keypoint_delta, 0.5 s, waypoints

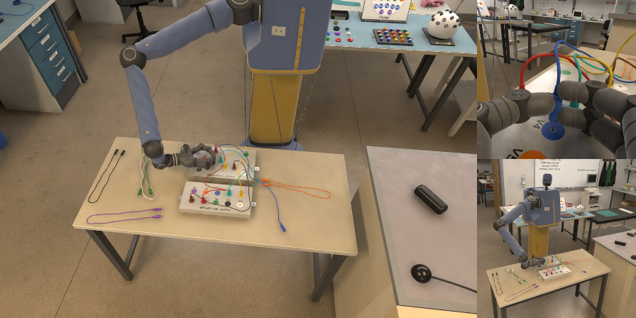R -122 1178 1022, 94 14 30, 30 -3 -95, 2, tips 0 -13 158, 15 10 159, -15 12 159. Base. Camera 1249, 0 77 64, 100 0 0

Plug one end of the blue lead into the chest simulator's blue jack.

R500506500501500496498500504t500522484i500483489m500481488 B500500500
